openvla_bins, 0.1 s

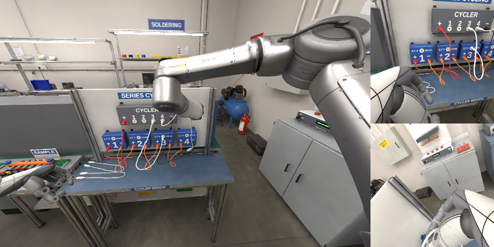R 15 -56 558, -21 6 98, 96 20 19, 0, tips 19 46 122, 20 56 124, 7 48 68, -11 47 60. L -390 218 411, 57 69 45, 17 43 -89, 11, tips 17 -31 122, 18 -70 123, 7 -47 80, -11 -43 71. Base. Camera 1339, 0 -90 -44

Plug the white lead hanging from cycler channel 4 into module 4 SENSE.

127 135 118 128 128 128 0 128 128 128 128 128 128 128 128 128 128 128 128 128 128 128 128 128 128 26 128 128 128 128 128 128 128 128 128 128 128 128 128 128 128
